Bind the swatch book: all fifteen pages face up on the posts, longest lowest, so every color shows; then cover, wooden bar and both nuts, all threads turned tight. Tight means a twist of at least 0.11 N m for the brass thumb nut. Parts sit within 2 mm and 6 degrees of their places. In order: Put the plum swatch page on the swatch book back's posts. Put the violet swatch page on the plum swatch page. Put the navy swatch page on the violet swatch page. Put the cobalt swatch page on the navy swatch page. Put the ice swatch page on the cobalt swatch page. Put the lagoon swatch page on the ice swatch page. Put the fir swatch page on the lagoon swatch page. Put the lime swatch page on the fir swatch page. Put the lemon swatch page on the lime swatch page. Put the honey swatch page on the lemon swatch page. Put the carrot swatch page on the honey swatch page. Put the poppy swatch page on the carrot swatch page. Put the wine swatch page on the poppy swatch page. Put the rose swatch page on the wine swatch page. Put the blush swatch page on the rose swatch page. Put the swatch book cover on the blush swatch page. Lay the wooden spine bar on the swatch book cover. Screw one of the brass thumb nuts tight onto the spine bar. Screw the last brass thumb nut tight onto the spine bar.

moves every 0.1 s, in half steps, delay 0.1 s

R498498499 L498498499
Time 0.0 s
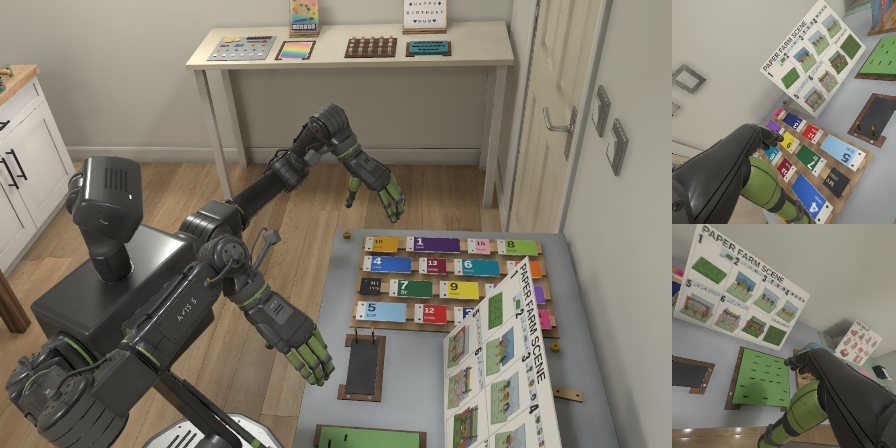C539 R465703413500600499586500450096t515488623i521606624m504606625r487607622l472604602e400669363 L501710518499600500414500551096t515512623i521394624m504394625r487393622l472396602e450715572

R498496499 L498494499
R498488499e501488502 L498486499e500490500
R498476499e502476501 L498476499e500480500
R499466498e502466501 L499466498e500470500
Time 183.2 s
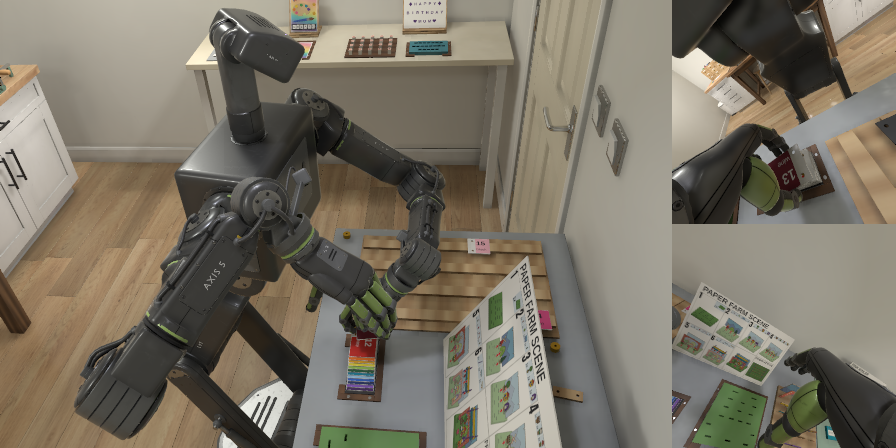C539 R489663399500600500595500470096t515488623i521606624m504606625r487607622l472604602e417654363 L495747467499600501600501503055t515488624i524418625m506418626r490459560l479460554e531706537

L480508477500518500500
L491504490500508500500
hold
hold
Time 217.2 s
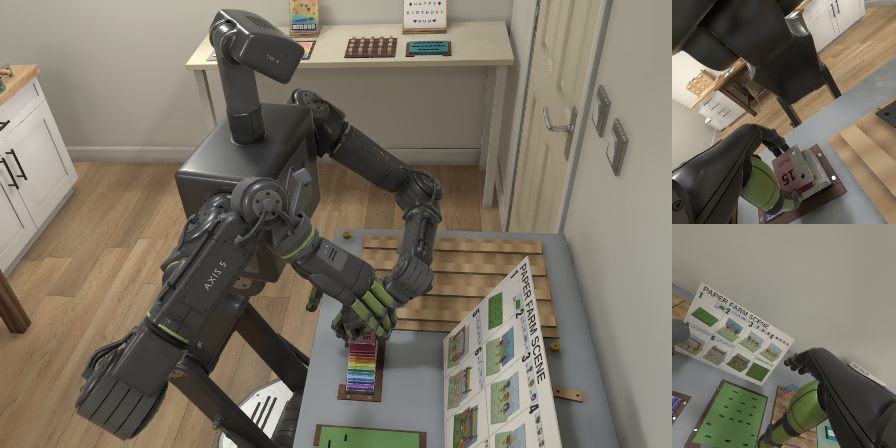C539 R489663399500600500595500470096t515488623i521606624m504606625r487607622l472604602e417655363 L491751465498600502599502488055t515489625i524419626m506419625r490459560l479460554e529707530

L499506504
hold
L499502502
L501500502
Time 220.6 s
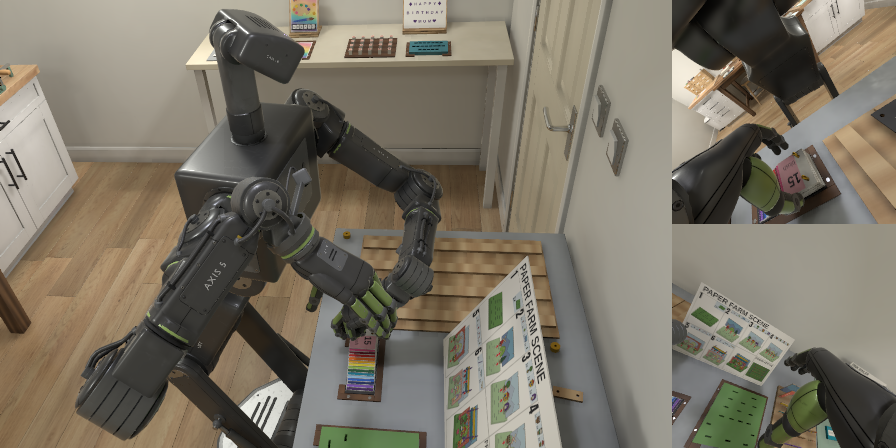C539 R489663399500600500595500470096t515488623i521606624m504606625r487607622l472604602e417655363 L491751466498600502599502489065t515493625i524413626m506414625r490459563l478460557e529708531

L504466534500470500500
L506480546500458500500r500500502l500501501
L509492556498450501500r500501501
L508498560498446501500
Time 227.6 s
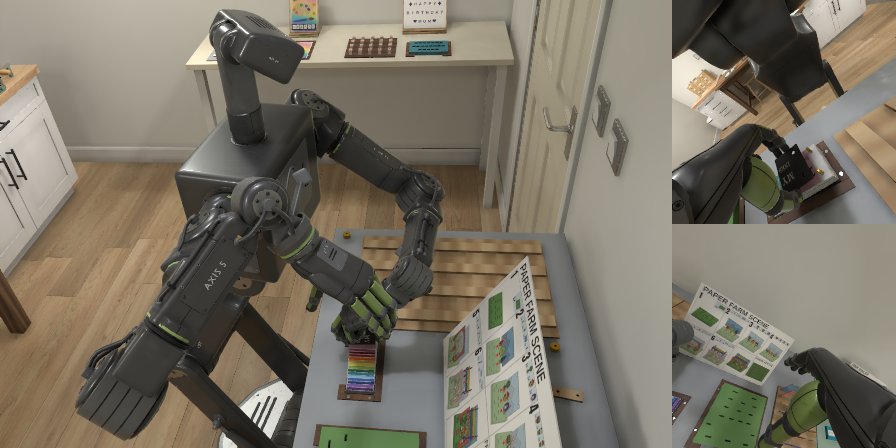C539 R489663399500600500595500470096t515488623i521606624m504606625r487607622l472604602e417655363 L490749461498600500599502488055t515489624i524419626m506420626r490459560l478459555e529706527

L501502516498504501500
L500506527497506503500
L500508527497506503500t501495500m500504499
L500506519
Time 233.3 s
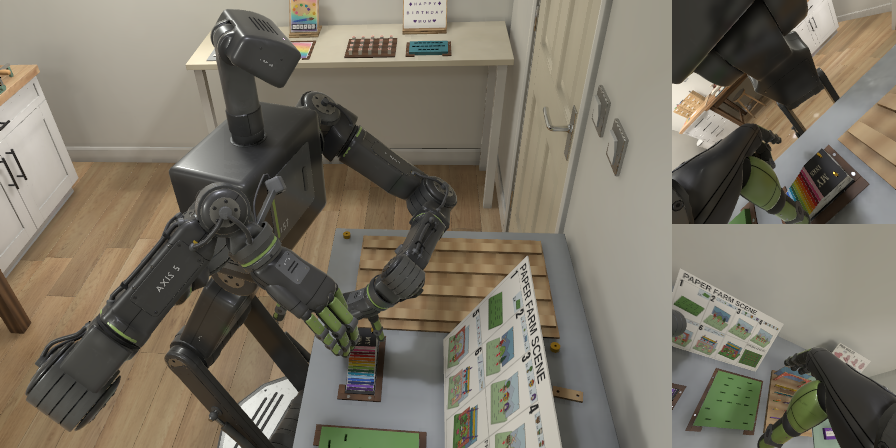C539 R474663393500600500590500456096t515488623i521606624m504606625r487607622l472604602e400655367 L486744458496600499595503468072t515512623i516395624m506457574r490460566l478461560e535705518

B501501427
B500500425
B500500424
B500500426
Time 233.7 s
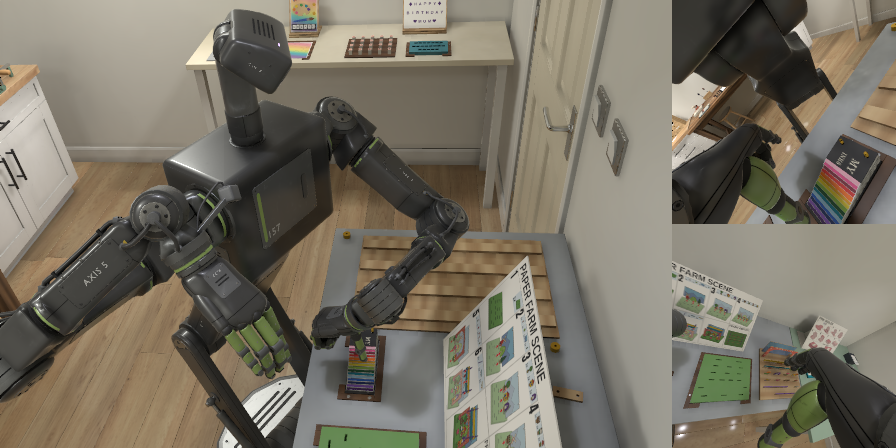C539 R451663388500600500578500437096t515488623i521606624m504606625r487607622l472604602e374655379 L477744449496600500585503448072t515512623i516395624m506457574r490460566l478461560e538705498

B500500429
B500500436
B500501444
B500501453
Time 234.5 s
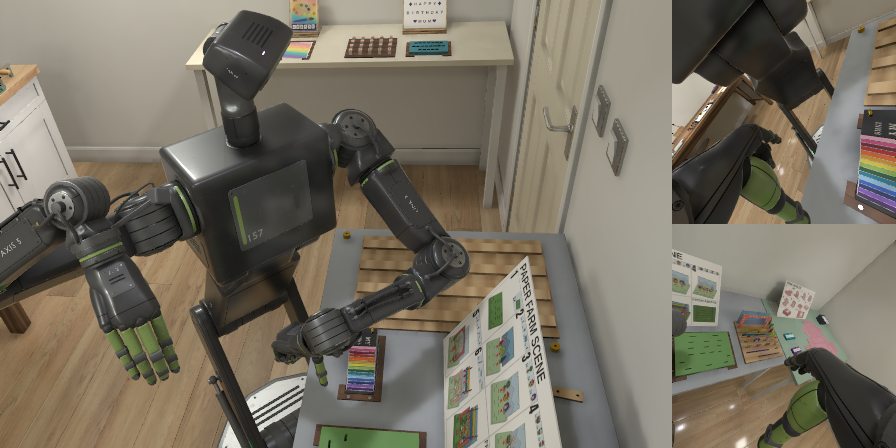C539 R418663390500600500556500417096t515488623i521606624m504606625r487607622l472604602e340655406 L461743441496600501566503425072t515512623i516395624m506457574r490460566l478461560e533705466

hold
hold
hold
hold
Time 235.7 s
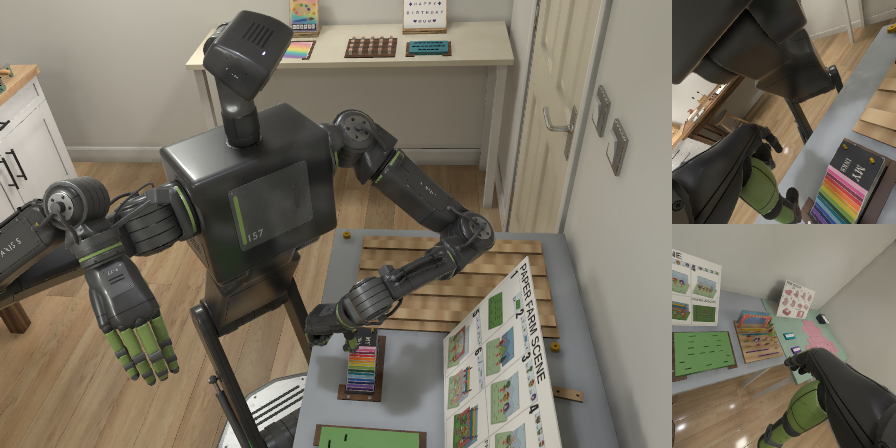C539 R418663390500600500556500417096t515488623i521606624m504606625r487607622l472604602e340655407 L477743454497600500587502451033t516486611i515420613m506457574r490460566l478461560e549706486

L577500568502452499500t500500499i500499501
L577500568502454499500t500497499i500503499m500500498r500500498l501500498
L579500568501454498500t500501499m500499500r500500501l501500500
L580500570501454498500t500497498i501505497m500500498r500500499l501500499
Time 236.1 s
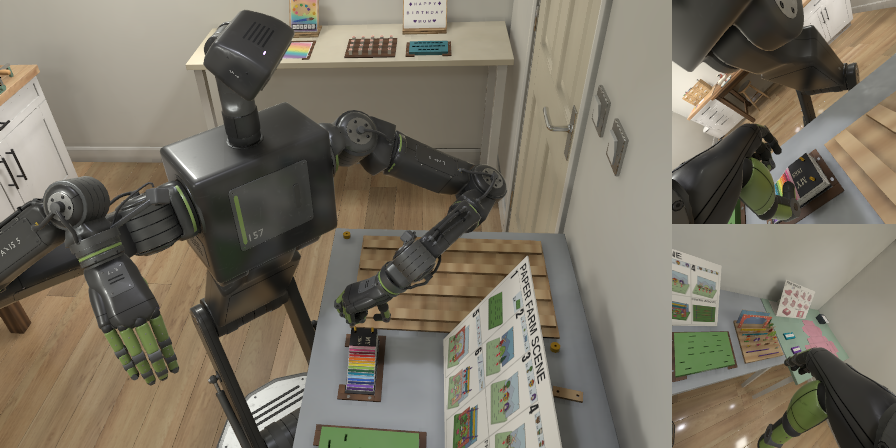C539 R418663390500600500556500417096t515488623i521606624m504606625r487607622l472604602e339655407 L494744469498600500599502485025t516481607i516425609m506456573r490460565l479461559e562699518

L578498570499452498500t500498499m500500497r500499498l500499498
L578498570499452498500i500502500r500500497l500500497
L577500568502454499500t500501501i500500501m500500502r500500502l500500501
L581500565502454499500t500499500i500502500m500500502r500500501l500500501
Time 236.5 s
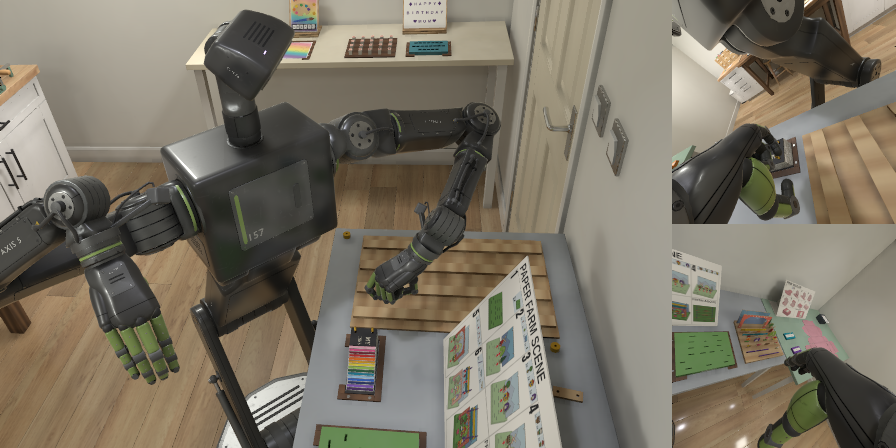C539 R418663390500600500556500417096t515488623i521606624m504606625r487607622l472604602e339655407 L511744484499600499598501521021t516478606i517428607m506456571r490460563l479461557e563678549

L582500556502454499500t501498500i500501500m500500503r500500503l500500502
L588502548500454500500i500502500m500500501r500500501
L593506532499454498500t500500501i500500501m500500501e470440532
L598506518499456498500t500498500i500502500m500500499r500500499
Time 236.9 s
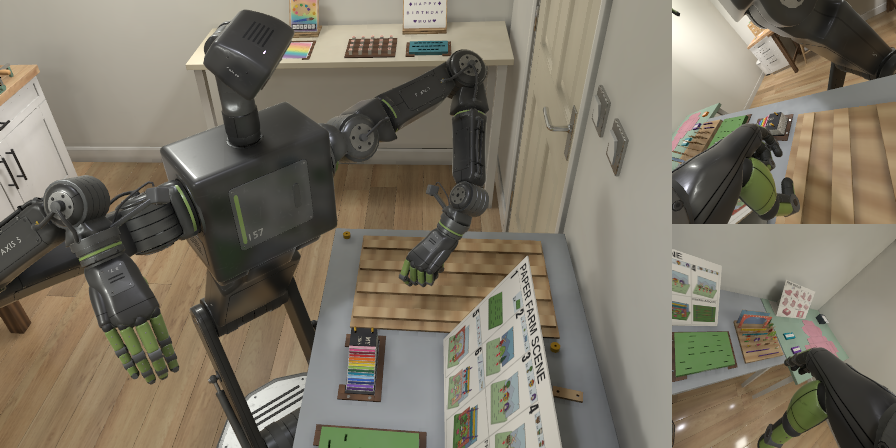C539 R418663390500600500556500417096t515488623i521606624m504606625r487607622l472604602e339655407 L530744495499600500584501554019t517477606i517430607m506456574r490460566l478461559e556652564

L604508506500458500500t500499500i500499500m500500501r500500501
L606510497500460500500
L606510492500460500500t500501500i500499500m500500501r500500501
L606510491500458500500
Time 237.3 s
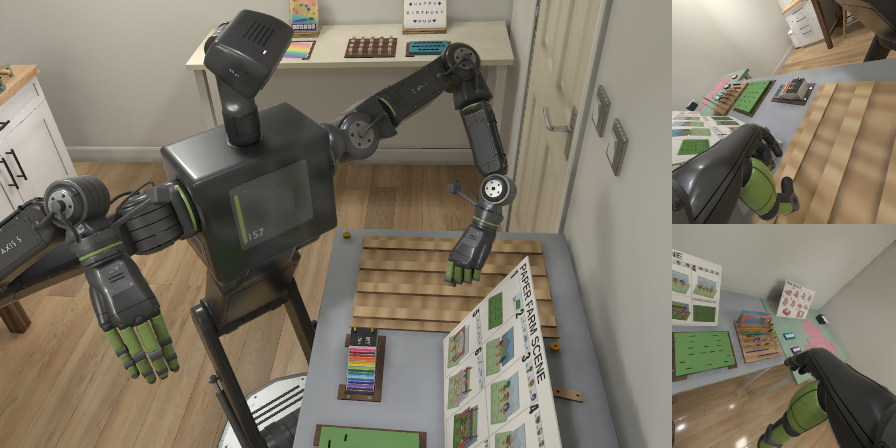C539 R418663391500600500556500417096t515488623i521606624m504606625r487607622l472604602e339655407 L553746496500600500563500577018t517476606i517429607m506456575r490460566l478461559e553649567

L605510487500460500500
L601510482502462499500
L591514470501466498500
L582518454499472498500
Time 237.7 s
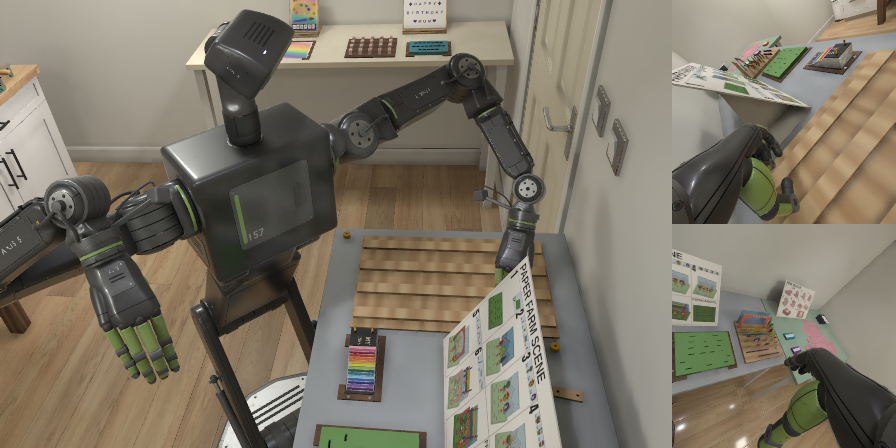C539 R418663391500600500556500417096t515488623i521606624m504606625r487607622l472604602e339655407 L573749493499600500541500591019t517477606i517429607m506456575r490460566l478461559e556655564

L573520438499478498500
L564522428499482498500
L550520432499486498500
L537516443500488500500
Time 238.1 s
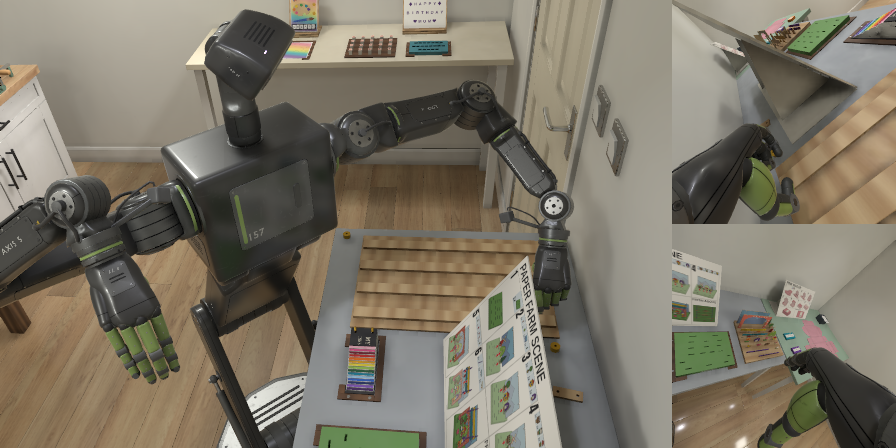C539 R419663390500600500556500417096t515488623i521606624m504606625r487607622l472604602e339655407 L591754479499600500522500597019t517477606i517429607m506456575r490460566l478461559e561667556

L526510461499492498500
L514504477499496498500
hold
L499498498
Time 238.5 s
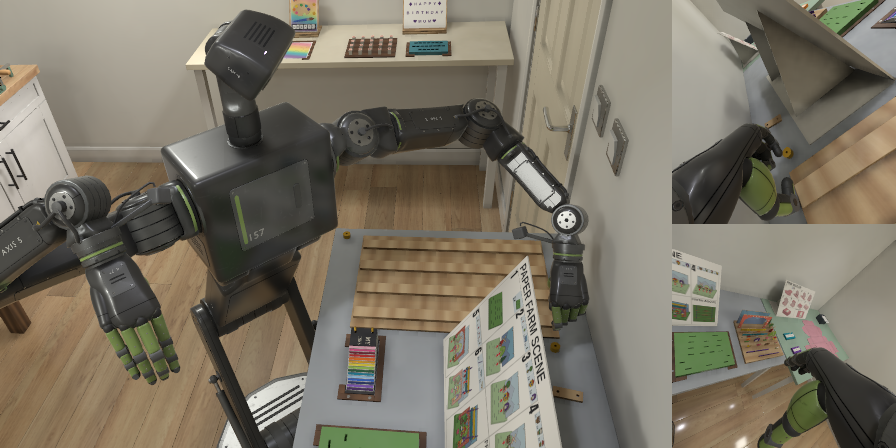C539 R419663390500600500556500417096t515488623i521606624m504606625r487607622l472604602e339655407 L596757471499600500517500598019t517477606i517429607m506456575r490460566l478461559e564675549

L499498502
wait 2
L498498501
hold
L496498499
hold
L498498501
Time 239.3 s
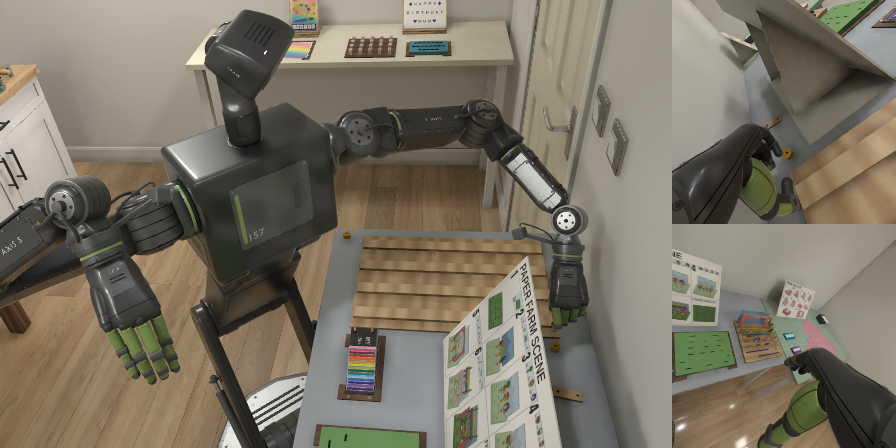C539 R419663390500600500556500417096t515488623i521606624m504606625r487607622l472604602e339655407 L596757471500600500517500598019t517477606i517429607m506456575r490460566l478461559e564675548

hold
hold
L498500492
L499502482
L497504463500502500500
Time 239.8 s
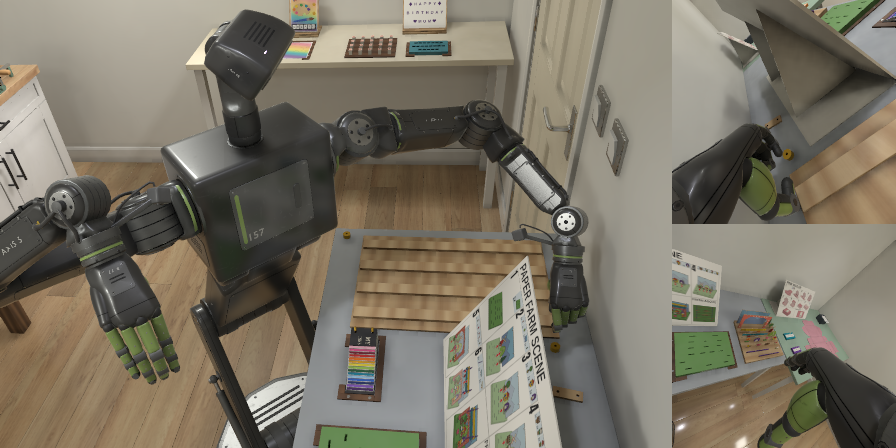C539 R419663390500600500556500417096t515488623i521606624m504606625r487607622l472604602e339655407 L596757470500600500518500598019t517477606i517429607m506456575r490460566l478461559e564676548

L496506447
L495510435500502500500
L494512426501502498500
L493514423499504498500
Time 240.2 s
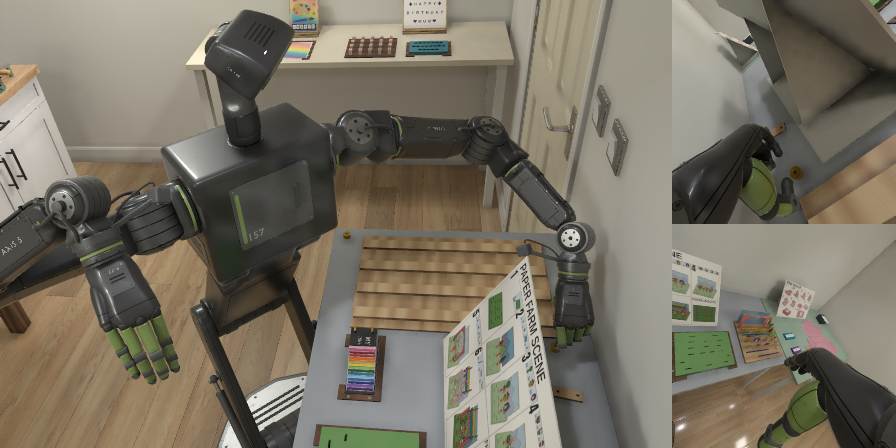C539 R419663390500600500556500417096t515488623i521606624m504606625r487607622l472604602e339655407 L595760458499600500519500598019t517477606i517429607m506456575r490460566l478461559e565681540

L496512424499504498500
L495510428499502496500e505516436
L493508431499502496500e502512439
L494506441498502494500
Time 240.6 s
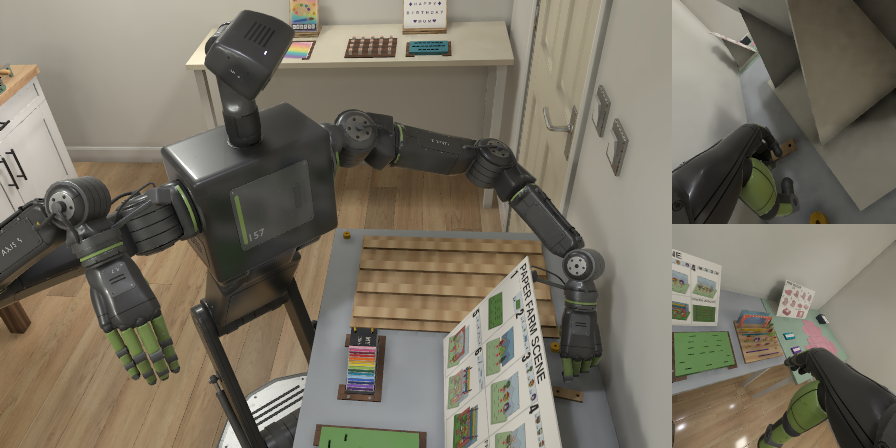C539 R419663390500600500556500417096t515488623i521606624m504606625r487607622l472604602e339655407 L595763441501600500521500598019t517477606i517429607m506456575r490460566l478461559e566687526

L493508450498502494500
L496504466499502496500
L498502480
L500500492
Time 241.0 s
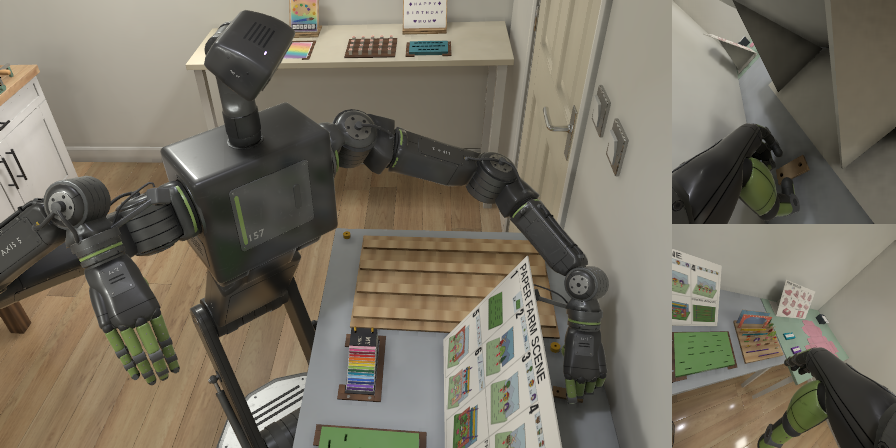C539 R418663390500600500556500417096t515488623i521606624m504606625r487607622l472604602e339655407 L594764431504600499523500597019t517477606i517429607m506456575r490460566l478461559e566690516

hold
hold
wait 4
L495504506500504500500
L494510508500506500500
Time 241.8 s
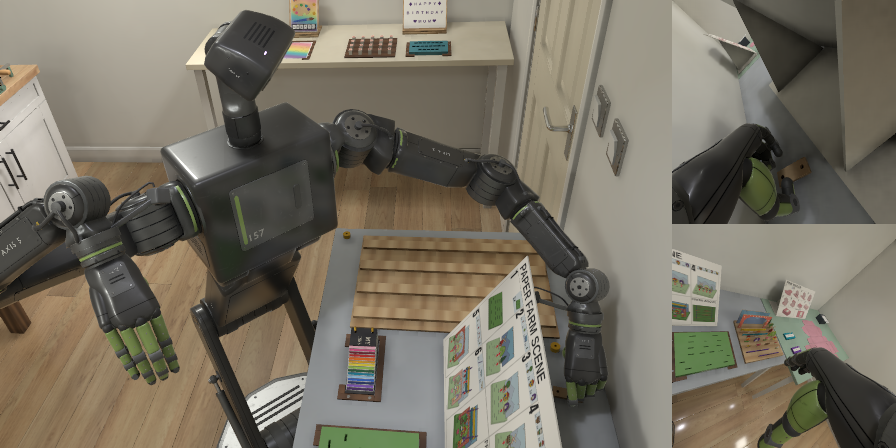C539 R418663390500600500556500417096t515488623i521606624m504606625r487607622l472604602e339655407 L594765431504600499523500597019t517477606i517429607m506456575r490460566l478461559e566691515

L495516506
L498516501
L498512501
L498506501
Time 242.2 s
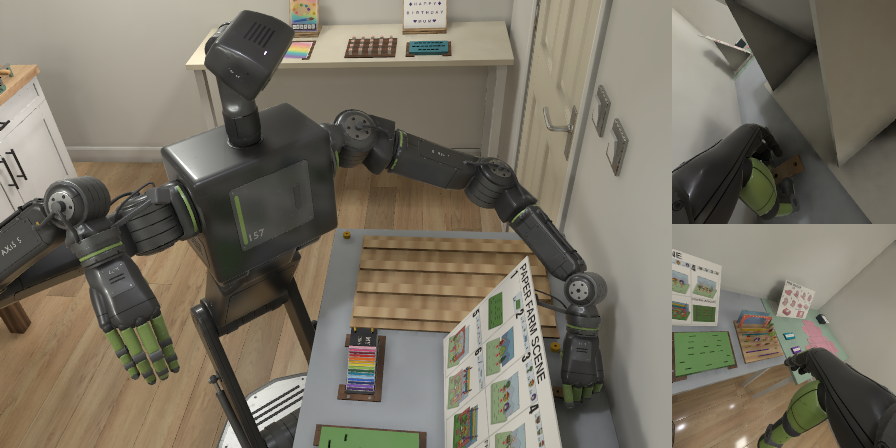C539 R418663390500600500556500417096t515488623i521606624m504606625r487607622l472604602e339655407 L593768431504600499526500597019t517477606i517429607m506456575r490460566l478461559e565692514

L499502502
hold
hold
hold
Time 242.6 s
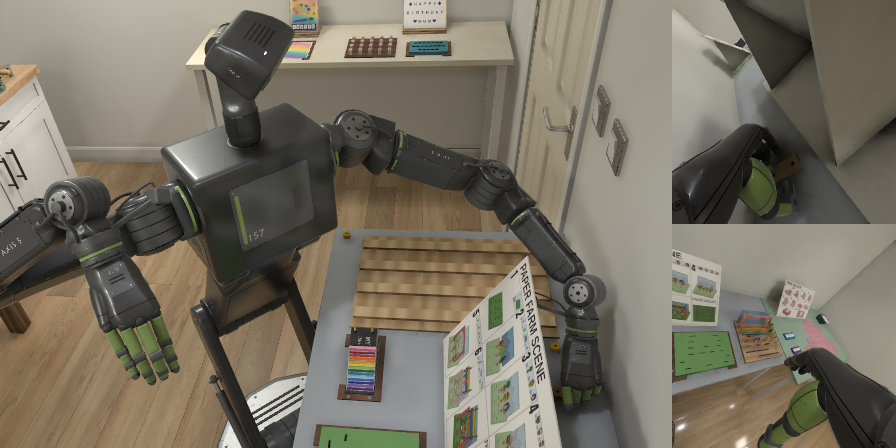C539 R418663390500600500556500417096t515488623i521606624m504606625r487607622l472604602e339655407 L593769432504600499526500597019t517477606i517429607m506456575r490460566l478461559e565693514

L500500500
L500502500
L498504501
L499504502
L499504502
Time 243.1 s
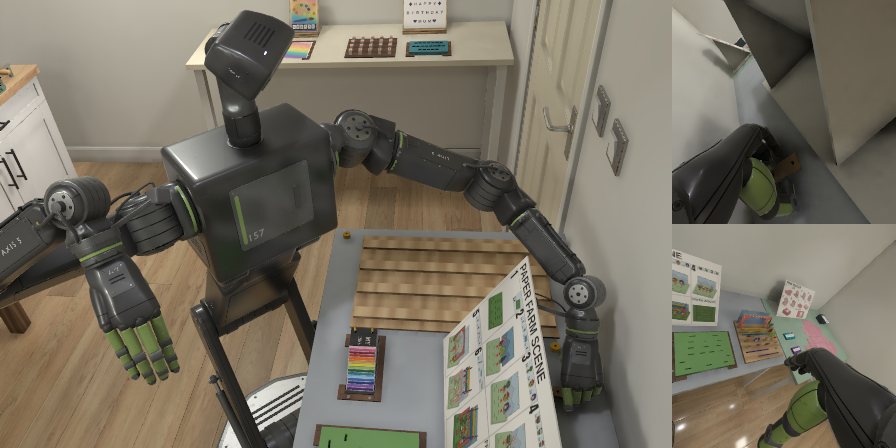C539 R418663390500600500556500417096t515488623i521606624m504606625r487607622l472604602e339655407 L593770431504600499525500597019t517477606i517429607m506456575r490460566l478461559e564694513

L499506502
L499498502
L499496502
Li500500501
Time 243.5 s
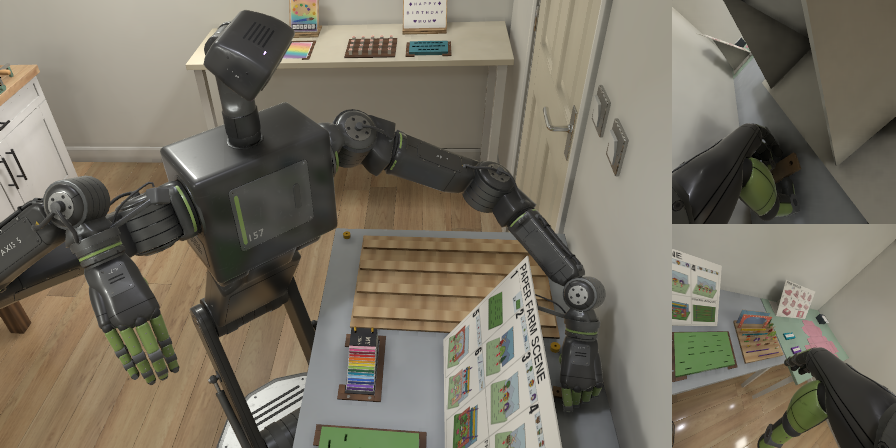C539 R418663390500600500556500417096t515488623i521606624m504606625r487607622l472604602e339655407 L593771431504600499525500597019t517477606i517430607m506456575r490460566l478461559e564694513

hold
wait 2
Lt500496500i500504500
Lt501495500i501505500
hold
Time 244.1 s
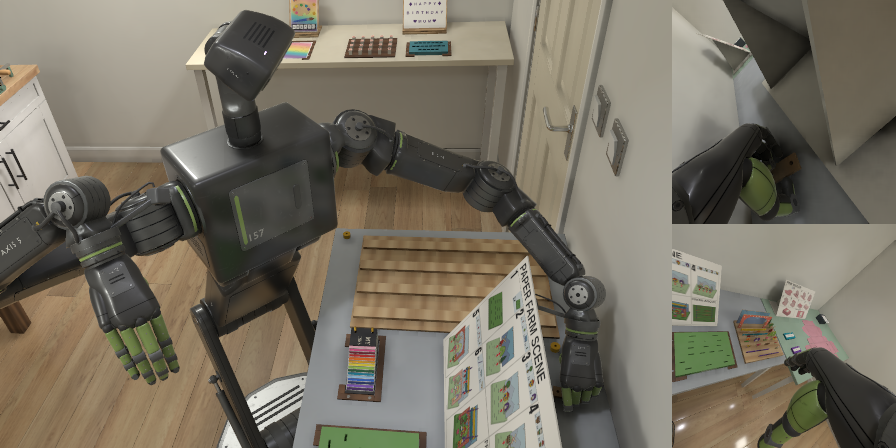C539 R418663390500600500556500417096t515488623i521606624m504606625r487607622l472604602e339655407 L593770431504600499526500597018t517476606i517431608m506456575r490460566l478461559e564694513

Li501505500
Lt500498500i500505500
Lt500499500i500502500
L499500502t500500499i500501499m500500499r500500499
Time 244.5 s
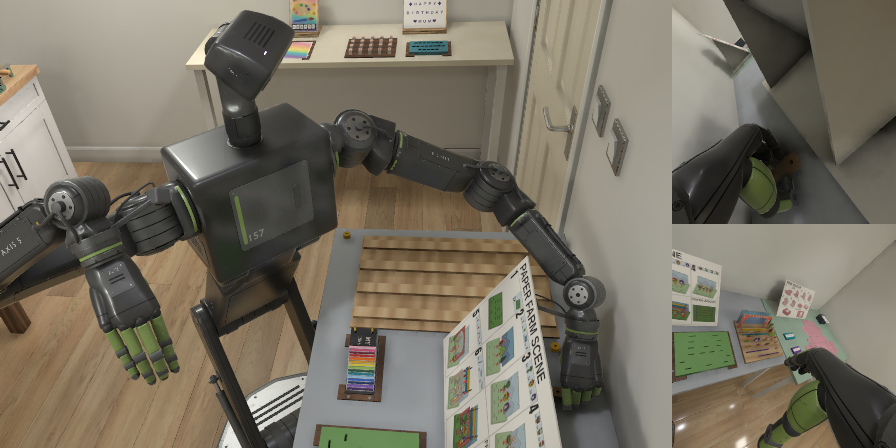C539 R418663390500600500556500417096t515488623i521606624m504606625r487607622l472604602e339655407 L593770431504600499526500597011t517472606i518437608m506456575r490460566l478461559e564694513

Lt500498498i500502498m500500497r500500497l501500498
Lt500498499
Lt500497499i500504499m500500497r500500497l501500497
L500500500m500500497r500500497
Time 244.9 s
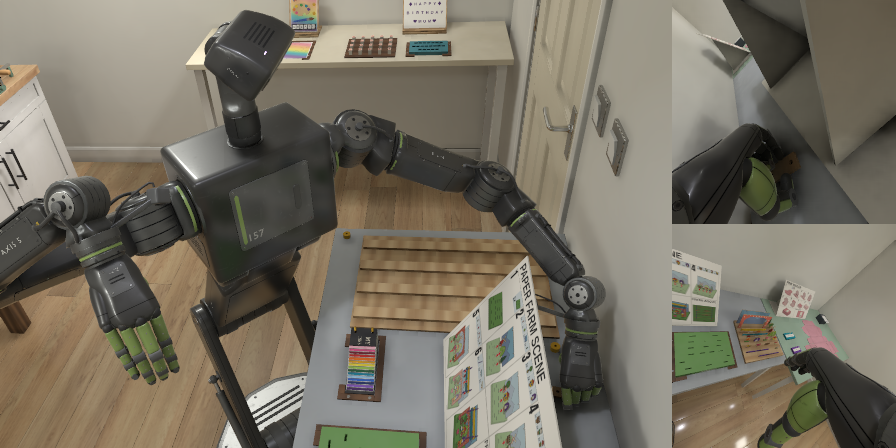C539 R418663390500600500556500417096t515488623i521606624m504606625r487607622l472604602e339655407 L593771432504600499526500597010t518472606i518436607m506456572r490460564l479461557e564694514

Li501505499m500500497r500500497l500500498
Lt500498499m500500497r500500497l500500498
hold
Lm500500497r500499498l500499498
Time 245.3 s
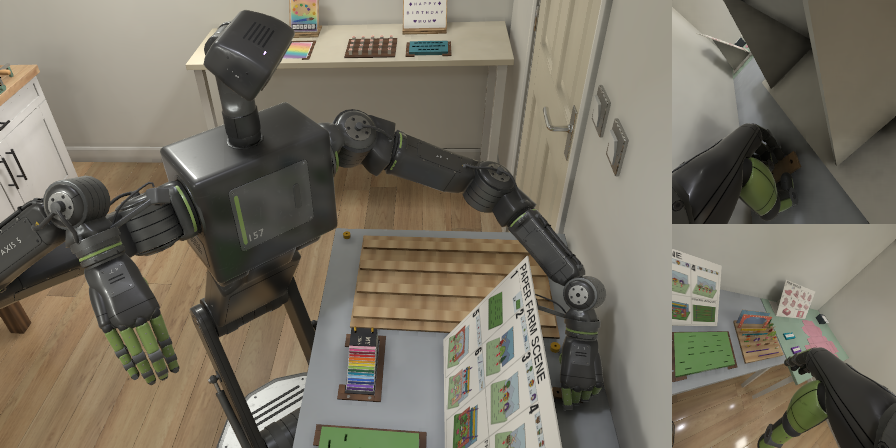C539 R418663390500600500556500417096t515488623i521606624m504606625r487607622l472604602e339655407 L593770431504600499525500597010t518471606i518436608m506456568r490460560l479461555e564694513

hold
hold
L499494502t499498499m500499498r500499498l500499499
L499488504
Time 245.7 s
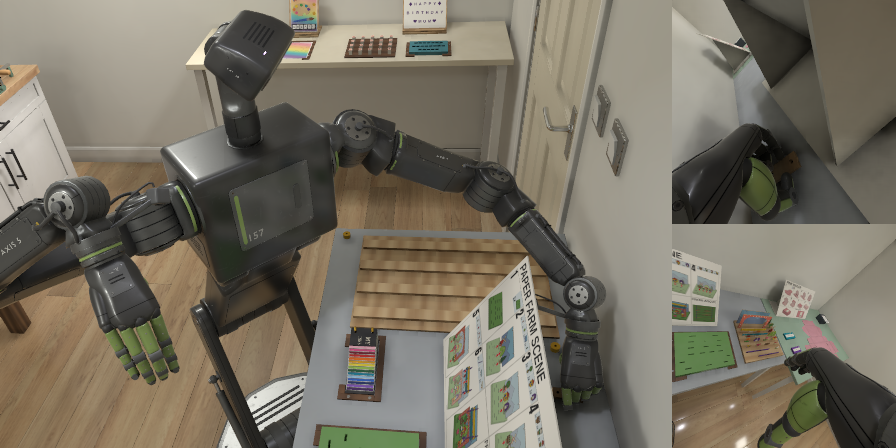C539 R418663390500600500556500417096t515488623i521606624m504606625r487607622l472604602e339655407 L593770431504600499525500597010t518471606i518436608m506456566r490459559l479460553e564694513

L500482506
L500478515
L501474531501498502500
L505472549501498504500
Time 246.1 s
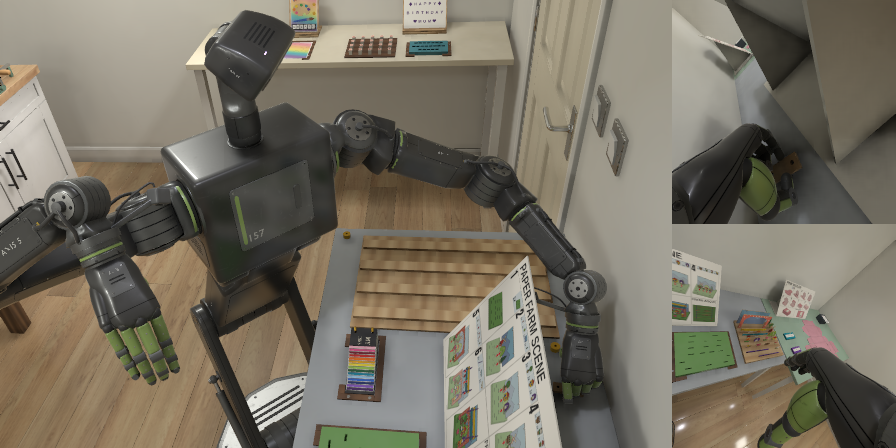C539 R418663390500600500556500417096t515488623i521606624m504606625r487607622l472604602e339655407 L594767434504600499525500597010t518471607i518436608m506455564r490458557l478459552e565692516

L504470568501498504500
L505470584499498504500
L503472597
L498472603501502504500
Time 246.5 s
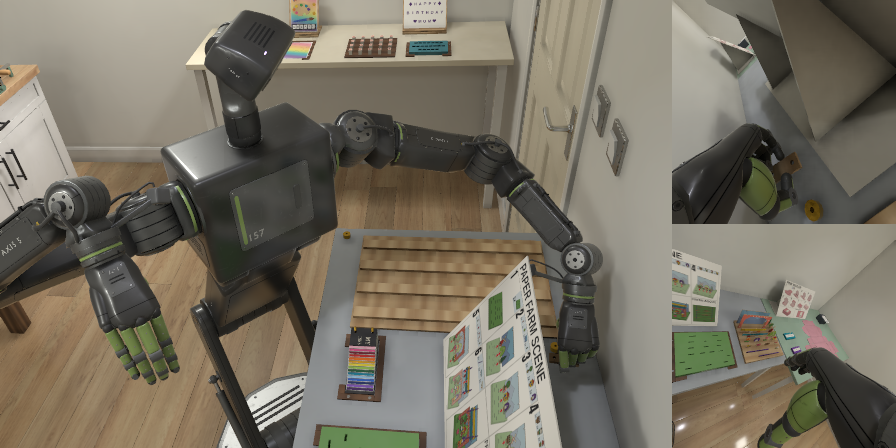C539 R418663390500600500556500417096t515488623i521606624m504606625r487607622l472604602e339655407 L595761449501600499524500597010t518471607i518436608m506455564r490458557l478459552e566687529

L488470604501506502500
L477470603501512502500
L462470600500518500500
L445470594500522500500
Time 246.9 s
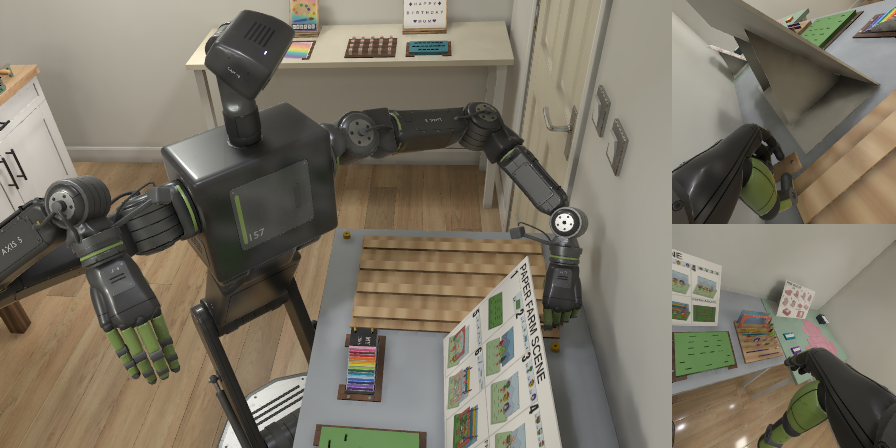C539 R419663390500600500556500417096t515488623i521606624m504606625r487607622l472604602e339655407 L591755472500600500530500596010t518471607i518436608m506455564r490458557l478459552e564677548

L430470586502528501500
L423472576502534501500
L420478558501538502500
L420482539501542502500
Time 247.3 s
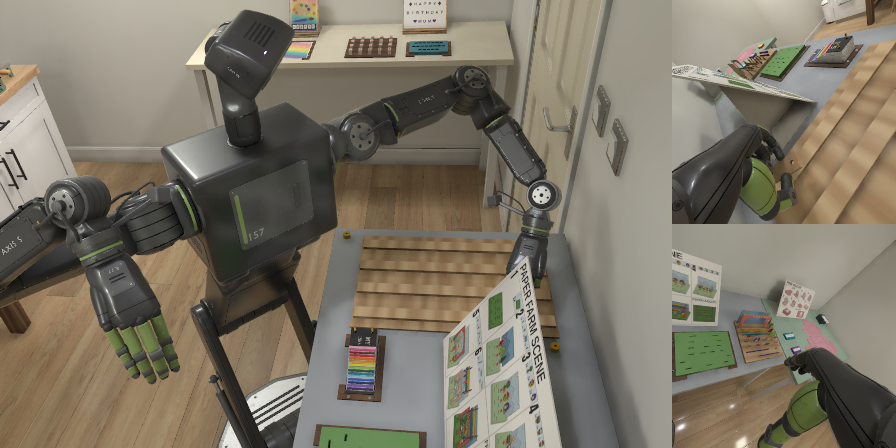C539 R418663390500600500556500417096t515488623i521606624m504606625r487607622l472604602e339655407 L576749490501600500550499587010t518471607i518436608m506455564r490458557l478459552e559660560

L420488525501546502500
L422492511500548500500
L422492505500548500500
L421492503502550501500
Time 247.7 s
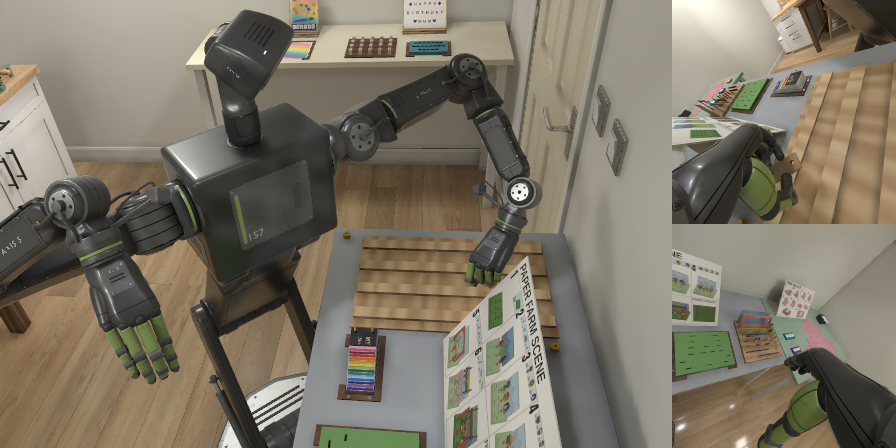C539 R418663390500600500556500417096t515488623i521606624m504606625r487607622l472604602e339655407 L559746494501600500576500565010t518471607i518436608m506455564r490458557l478459552e557654563

L420492504502550501500
L421492503500548500500
L425494502500548500500
L430494496501548502500
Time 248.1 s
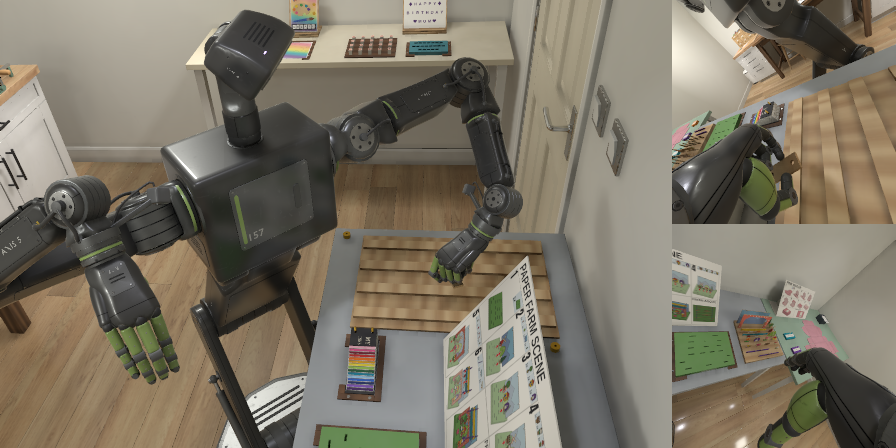C539 R418663390500600500556500417096t515488623i521606624m504606625r487607622l472604602e339655407 L542745495501600500595499532010t518471607i518436608m506455564r490458557l478459552e558656562

L436496488501548502500
L445498483500548500500
L451498475500550500500e521568452
L456500472502550499500
